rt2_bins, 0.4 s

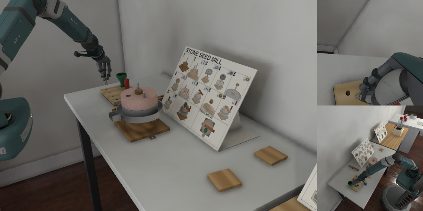R 444 559 95, 0 0 -100, 58 81 0, 1, tips 15 36 124, 24 51 126, 6 53 126. Base. Camera 365 -887 579, 21 88 -42, 97 -25 -5

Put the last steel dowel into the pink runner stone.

0 142 67 164 128 128 108 255 128 128 128 128 128 128 128 128 128 128 128 128
